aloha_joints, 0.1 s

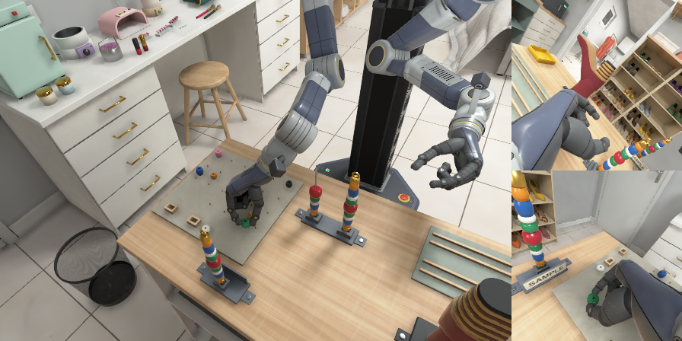R joints -34 47 26 49 -54 -69 93, 670 -77 47, 34 16 -93, 43 -90 0, 8, tips 15 30 124, 16 61 126, 7 44 66, -10 40 59, -21 40 53. L joints 89 -35 -42 118 58 -54 0, 473 235 174, 78 -60 -18, -61 -79 0, 21, tips 16 -21 125, 15 -72 125, 7 -44 74, -10 -40 66, -22 -39 60. Torso joints 556. Base. Camera 992 237 652, -55 -45 -71, -55 83 -9
[1.562, -0.616, -0.728, 2.052, 1.005, -0.937, -0.007, 0.22, 0.016, -0.021, 0.125, 0.015, -0.072, 0.125, 0.007, -0.044, 0.074, -0.010, -0.040, 0.066, -0.022, -0.039, 0.060, -0.601, 0.822, 0.454, 0.861, -0.943, -1.197, 1.623, 0.08, 0.015, 0.030, 0.124, 0.016, 0.061, 0.126, 0.007, 0.044, 0.066, -0.010, 0.040, 0.059, -0.021, 0.040, 0.053, 0.556, 0.000, 0.000, 0.000]

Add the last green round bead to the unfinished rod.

[1.562, -0.616, -0.728, 2.053, 1.003, -0.938, -0.005, 0.22, 0.016, -0.021, 0.125, 0.015, -0.071, 0.125, 0.007, -0.044, 0.073, -0.010, -0.040, 0.066, -0.021, -0.039, 0.060, -0.644, 0.813, 0.454, 1.027, -0.887, -1.283, 1.471, 0.00, 0.016, 0.039, 0.123, 0.017, 0.052, 0.124, 0.007, 0.044, 0.065, -0.010, 0.040, 0.058, -0.021, 0.041, 0.052, 0.556, 0.000, 0.000, 0.000]
